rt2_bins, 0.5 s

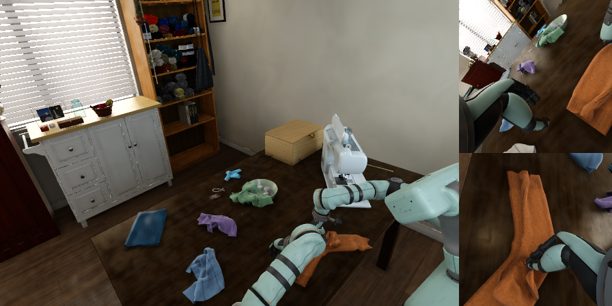R 536 -52 29, -29 -41 -87, 49 71 -50, 0, tips 11 36 105, 18 38 104, 2 41 106. L 509 190 119, 0 1 -100, -100 -9 0, 35, tips 13 -16 104, 18 -63 106, 3 -63 105. Base. Camera 84 600 845, 77 -44 -47, -54 -84 -8

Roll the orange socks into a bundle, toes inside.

0 134 137 128 128 128 128 255 128 128 128 128 128 128 128 128 128 128 128 128 128 128 128 144 128 128 128 128 128 128 128 128 128 128 128 128
